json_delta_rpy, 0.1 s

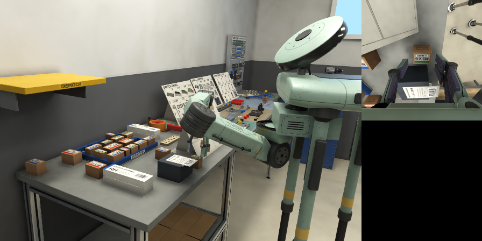R 531 -123 78, 8 19 -98, -93 38 0, 63. Base. Camera 381 1099 553, 18 -95 -26, -98 -19 4

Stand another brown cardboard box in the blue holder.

{"arm": {"position": {"x": 0.2, "y": -0.6, "z": -6.1}}}
